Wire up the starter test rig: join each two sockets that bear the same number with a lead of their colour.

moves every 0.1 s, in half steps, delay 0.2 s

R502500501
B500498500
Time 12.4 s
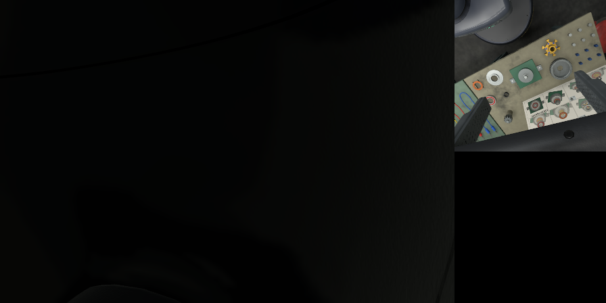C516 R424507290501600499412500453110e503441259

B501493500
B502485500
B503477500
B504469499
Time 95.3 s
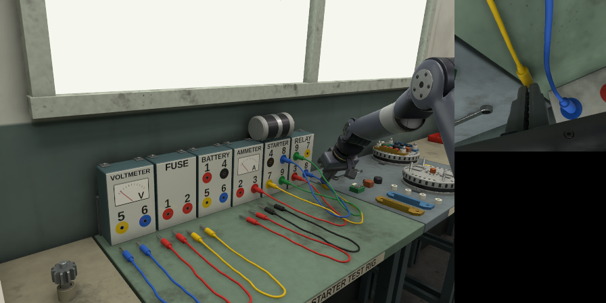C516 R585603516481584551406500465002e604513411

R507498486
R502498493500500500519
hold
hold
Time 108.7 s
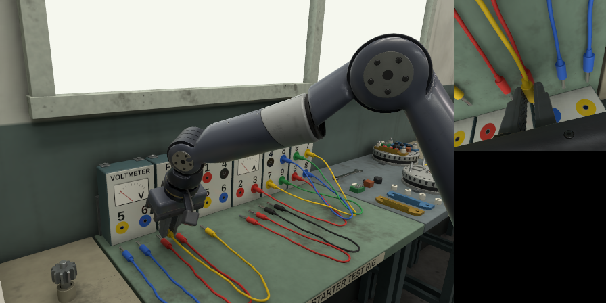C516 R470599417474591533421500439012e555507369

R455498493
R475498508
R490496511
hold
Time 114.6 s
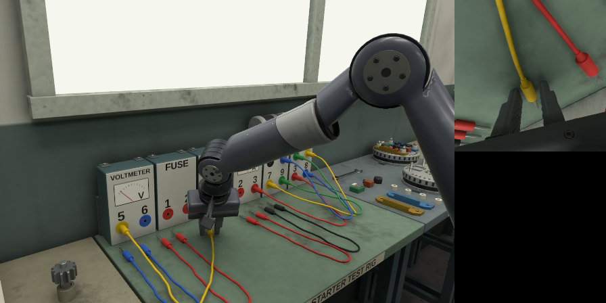C516 R494607435492591542402500481024e561506375

R504498499500500500476
hold
hold
hold
hold
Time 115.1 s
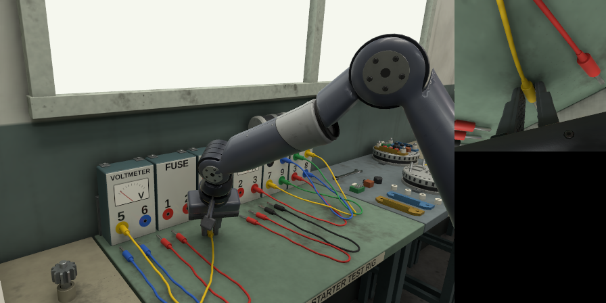C516 R495607436492591542402500481013e560506375

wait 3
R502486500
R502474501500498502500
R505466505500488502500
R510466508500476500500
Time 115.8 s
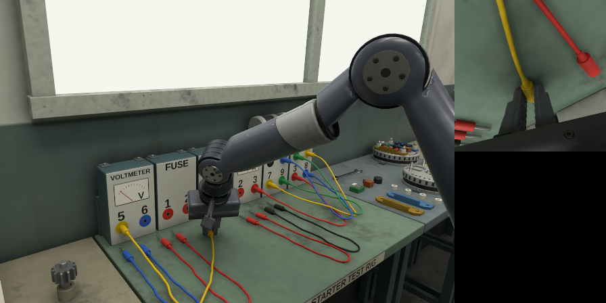C516 R495606436492591542402500481012e561505375

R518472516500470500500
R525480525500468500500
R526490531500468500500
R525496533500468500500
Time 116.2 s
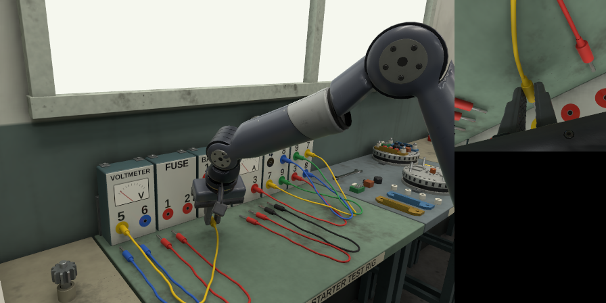C516 R496600438485590540406500466014e566502375

R516500533500470500500
R508500531502474500500
R498500525502484500500
R492498518500492500500
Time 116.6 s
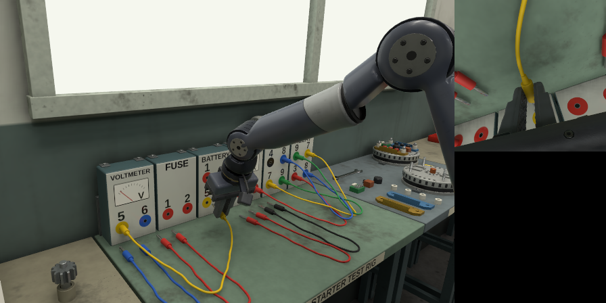C516 R501599444476591535416499445012e571500378

hold
R500498502
hold
hold
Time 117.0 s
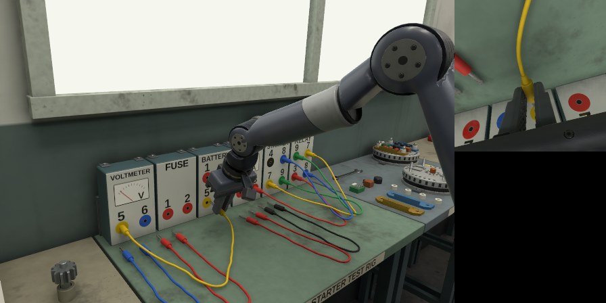C516 R500599449474591533421500438012e571502381

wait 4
R502500500495500497500
R502500500490500492500
R500498500484500485500
R500496500480500484500
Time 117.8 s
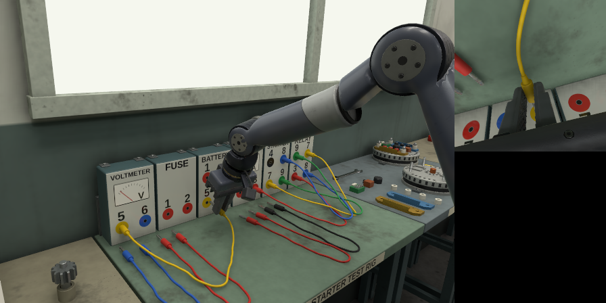C516 R500599449474591532421500438012e570502381

R502498500483500488500
R504498499489500490500
R501498498495500495500
hold
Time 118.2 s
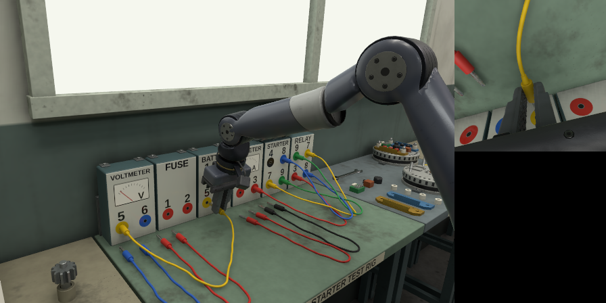C516 R499599449484597520421500438012e567506385

hold
hold
R501498504498500499500
R500498508
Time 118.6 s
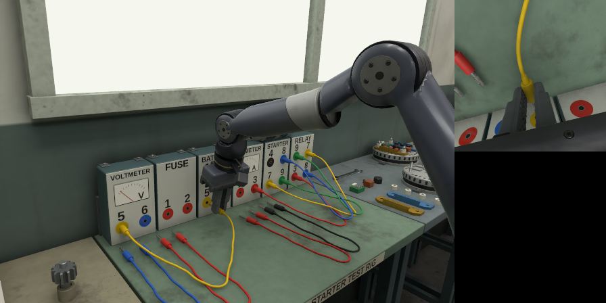C516 R499599449486597518421500438012e566507386

R497498511
R493496512500500500500
R491498515
R490500517
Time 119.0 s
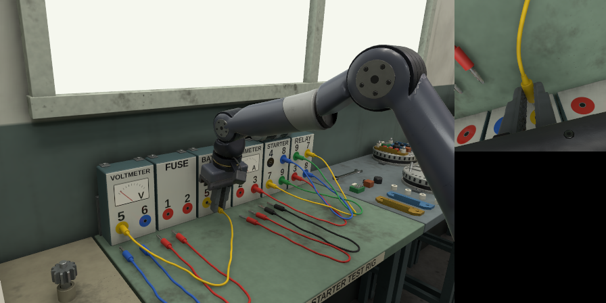C516 R498599450487598516421500438012e565509387

R492498516
R495498512
hold
R500498506
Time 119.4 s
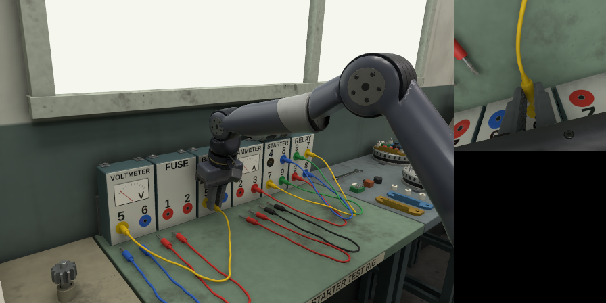C516 R496599453487598516421500438012e563512390

hold
hold
R501498504502500500508
R499498504502500501500
R498498507508500506500
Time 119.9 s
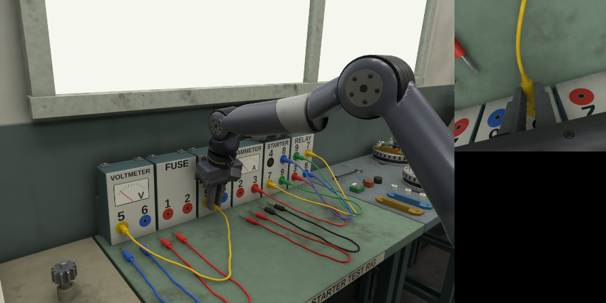C516 R496599454487598516422500438012e563512390

R496498509513502511500
R498496509516502513500
R500496506518500514500
R499496504518500514500
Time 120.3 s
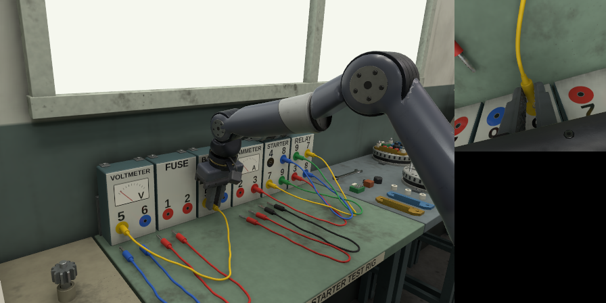C516 R495599454483596521421500438014e563511389

R501496504517500512500
R501496504517500512500
R500496502516500513500
hold
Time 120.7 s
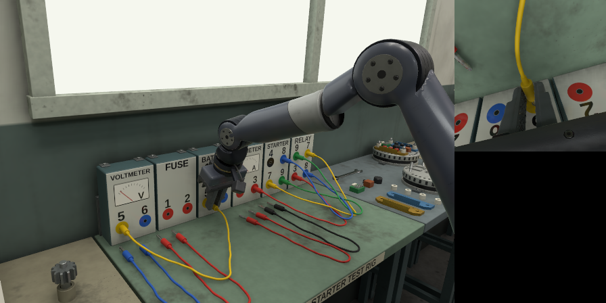C516 R495599455475591532422500438013e566507386

hold
R500496502502500501500
hold
hold
R500496502502500501490
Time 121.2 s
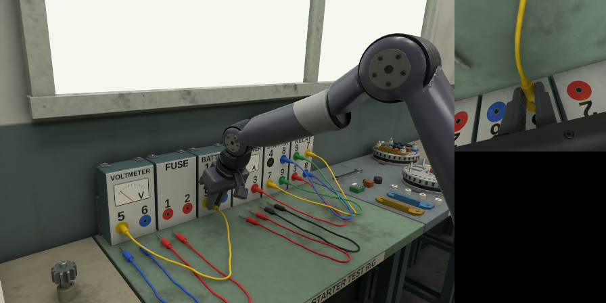C516 R495599455471589537422500438013e568505384

hold
R499496504
R498496507
R493496514
R488496519
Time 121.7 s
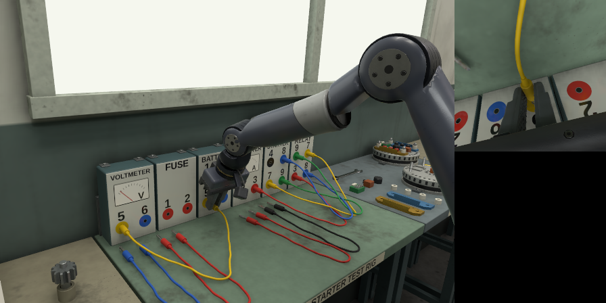C516 R495599455471589537422500438012e568505384

R483498525
R480498528
R483498525
R490498517
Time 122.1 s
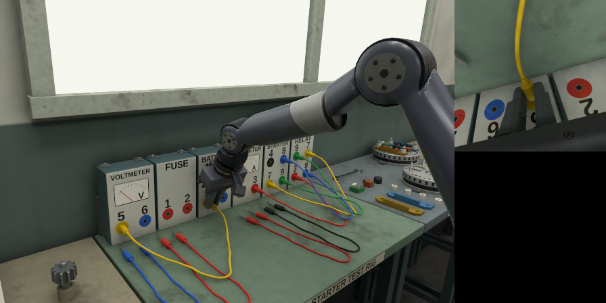C516 R494599456472589535422500438013e567507385

R500498506
R505498497
R507498496
hold
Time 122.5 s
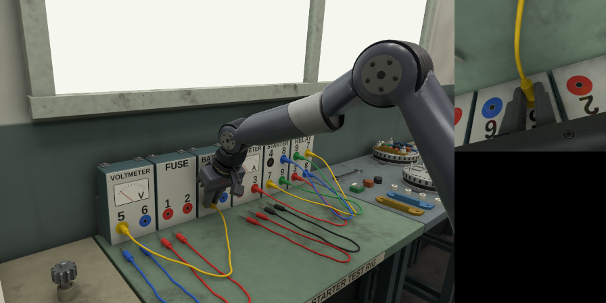C516 R493599457471589536422500438012e566507386

hold
R505498497500502500511
hold
hold
hold
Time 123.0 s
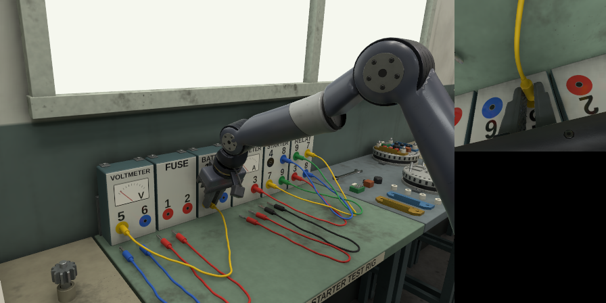C516 R493599457471588537421500438012e567506385

hold
hold
R508486492
R521472484
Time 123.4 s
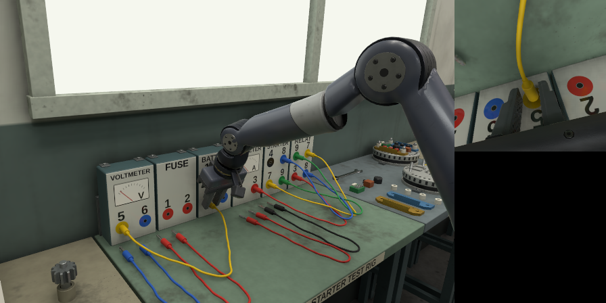C516 R494599457471588537421500438023e567506385

R549466482500498500500
R577472487498496499500
R598486494495494497500
R604498503495494497500
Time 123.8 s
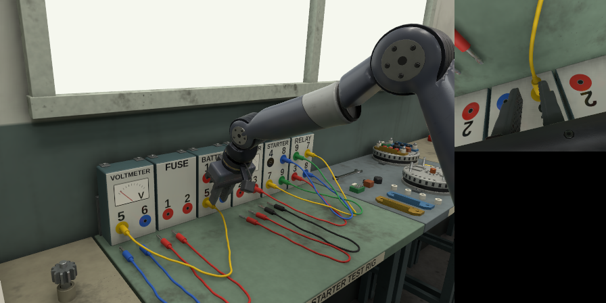C516 R500593454471588537422500438023e571502382

R598504506497494497500
R590506504497496497500
R567504504497498497500
R542502504
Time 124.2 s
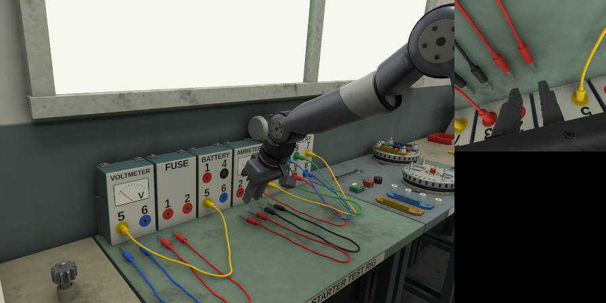C516 R522593454471590533425500434023e583495379

R521500501
hold
hold
hold
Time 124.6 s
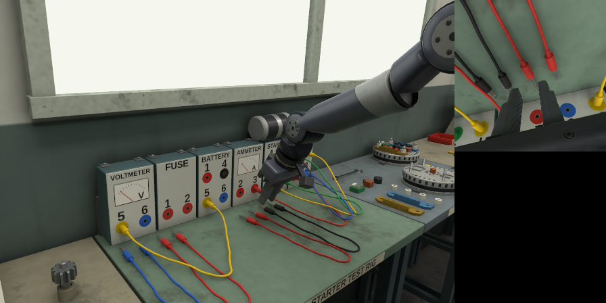C516 R530594455472590532425500434023e588494378

R502514501500496500500
R503528503500492500500
R498540507500488500500
R492546510500488500500
R491542513500492500500
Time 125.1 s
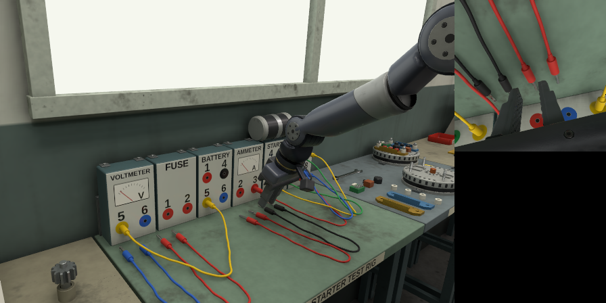C516 R530597455471591531427500432023e587495380

R492532510
R493520506
R496508501
R500502500
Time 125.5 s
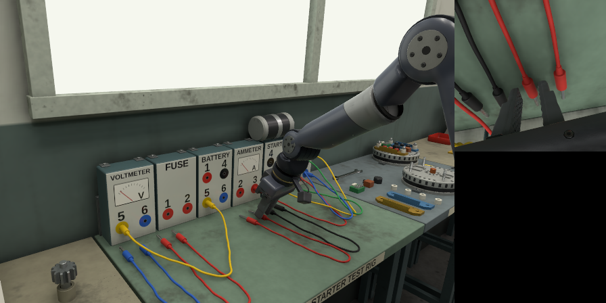C516 R528606458469591529431500427023e583499386

R502500500500500500476
hold
hold
hold
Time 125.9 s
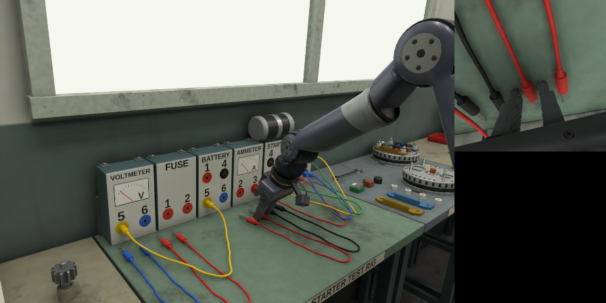C516 R527607458469591529431500427020e583499387

hold
hold
R502484500
R501466504500504500500
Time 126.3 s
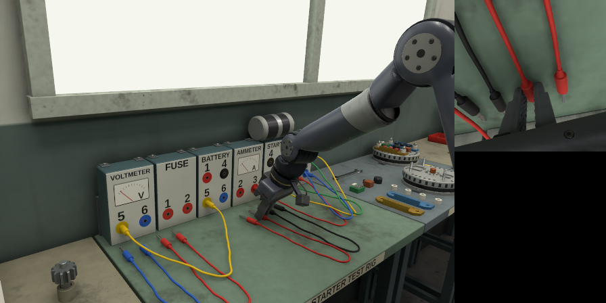C516 R527607458469591529431500427012e583499387

R491458521500516500500
R481462538500524500500
R479478540500520498500
R483492531500510500500
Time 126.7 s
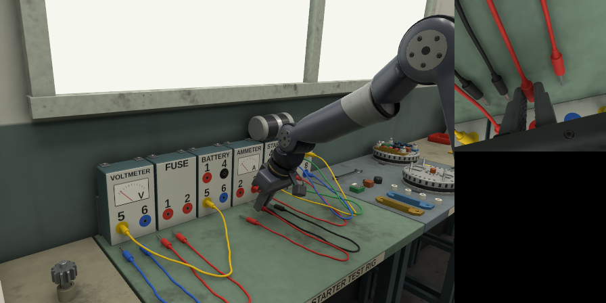C516 R526600461472591531426500433012e583498385

R489498515500504502500
R497498505
R500498500500500500500
hold
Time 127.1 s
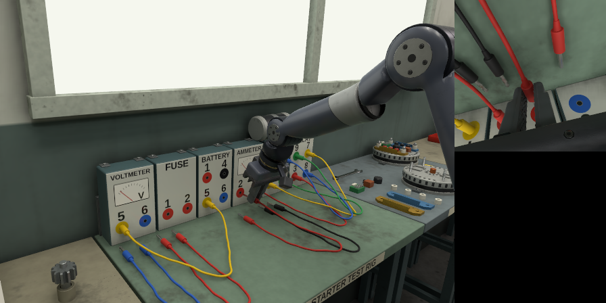C516 R522599467474591533421500438012e580501388

hold
R499498502498500499500
R495496505
R492498510
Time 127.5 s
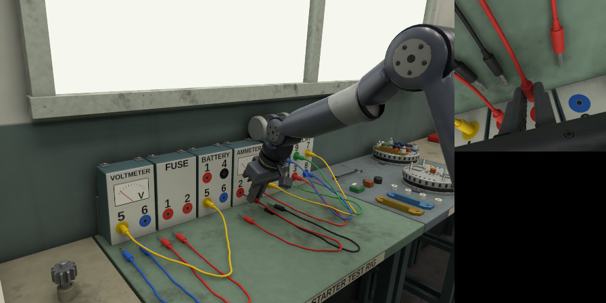C516 R522599467475591532421500438012e580501388

R491500513
R489498515
R489496515500500500500
R488498517
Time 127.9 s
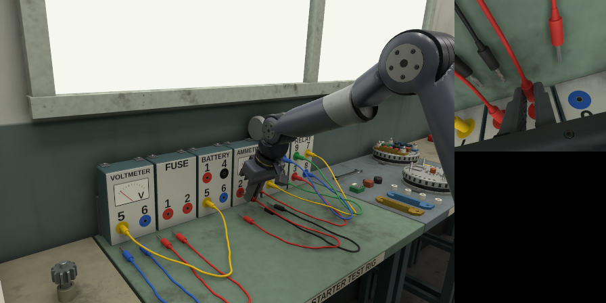C516 R520599469475592531421500438012e579503390

R486500520
R483498523
R483498523
R480498526
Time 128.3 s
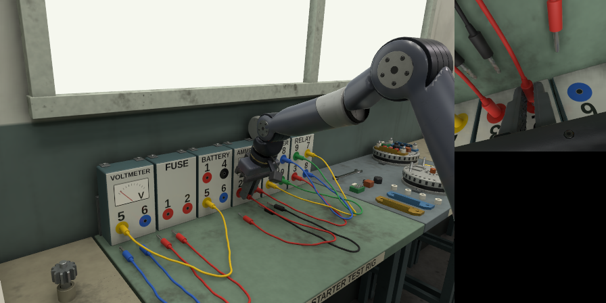C516 R517599473476592531421500438012e577506393

R480498526
R488498517
hold
R499498504
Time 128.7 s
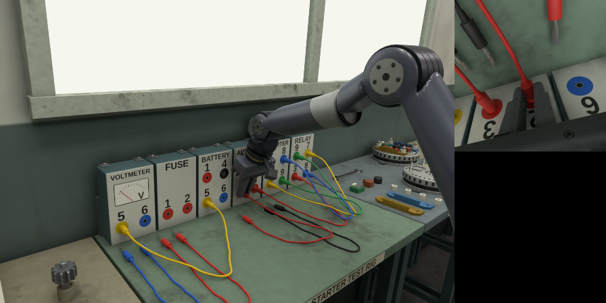C516 R516599475477593529421500438012e575508396

R505498497
R505498495
R505498495
hold
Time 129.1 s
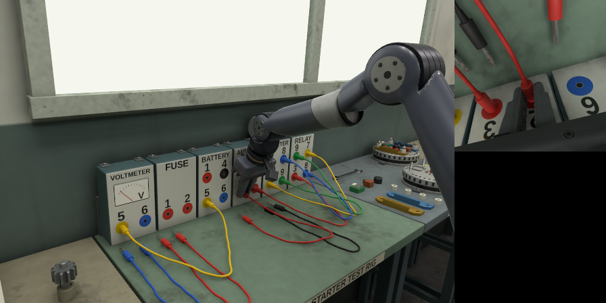C516 R516599475475592531421500438012e575507395

hold
R505498495500500500512
hold
hold
hold
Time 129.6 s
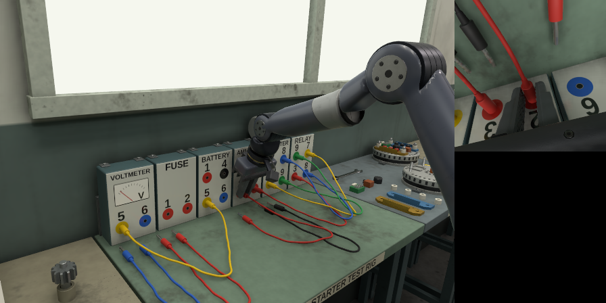C516 R516599475475592532421500438021e576507394

R502498500
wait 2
R508486492
R513474478
R517468451500504500500
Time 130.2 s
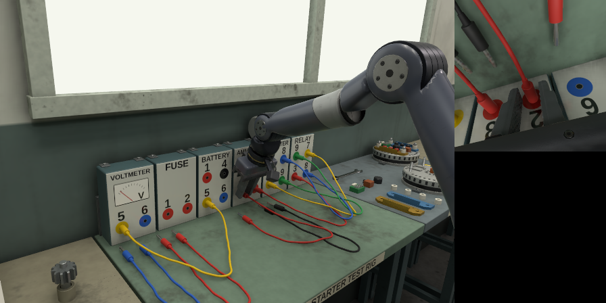C516 R516599474475592531421500438024e576507394

R514474424502506501500
R509486411502508501500
R503502415502508501500
R503506437
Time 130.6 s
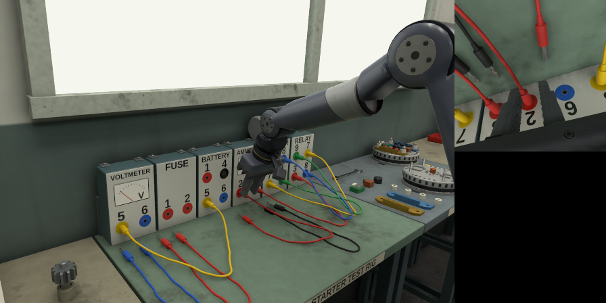C516 R519593462476591533419500441024e580500386

R502504460500502502500
R501502481
hold
hold
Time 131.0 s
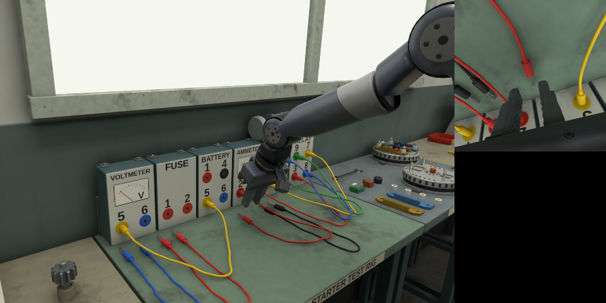C516 R519594450476590535417500444024e582495377

R503512497500502500500
R505526497
R500538502500504500500
R496544509
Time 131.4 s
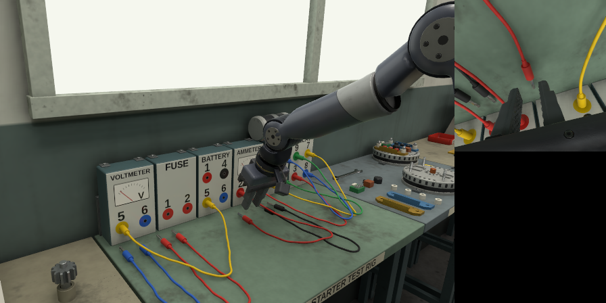C516 R519596450476591535417500444024e582495377

R493540512500502500500
R495530512
R498518507
R499510502
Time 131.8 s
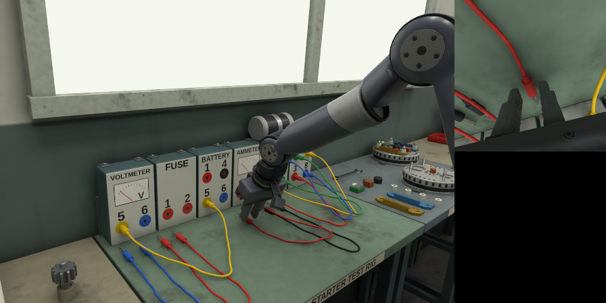C516 R518605452477591536416500446024e578498381

hold
hold
R502500500500500500476
hold
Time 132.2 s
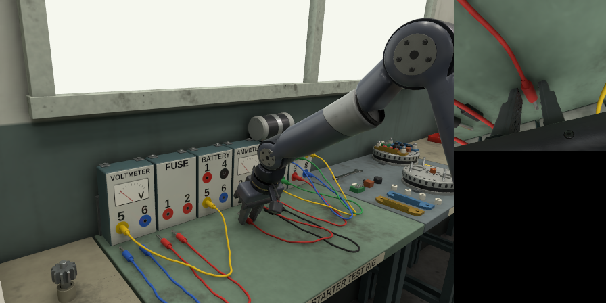C516 R518607452477591536416500446024e576500383

hold
hold
hold
hold
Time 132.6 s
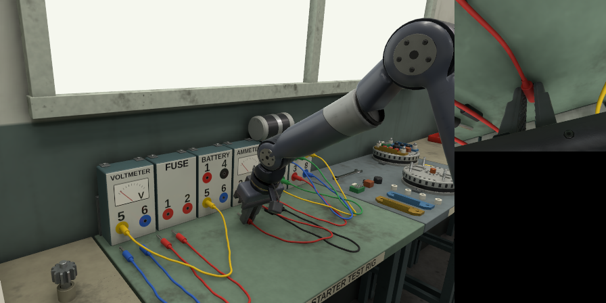C516 R518607452477591536416500446012e576500383

R502486500
R500468498
R490446492500498500500
R475436482500496500500
R451450467498494500500
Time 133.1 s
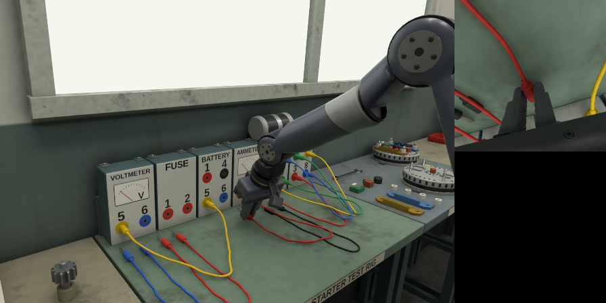C516 R517602452477591536416500446012e577499382

R431474455498494500500
R420492450500494500500
R420500452500492500500
R423508464498492500500
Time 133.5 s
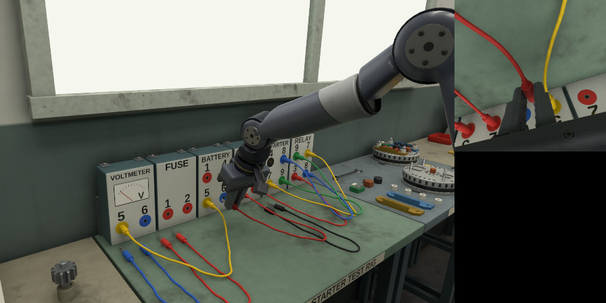C516 R505594444476591534418500442012e576497377

R433516480498494500500
R456520497
R480518509
R494510510
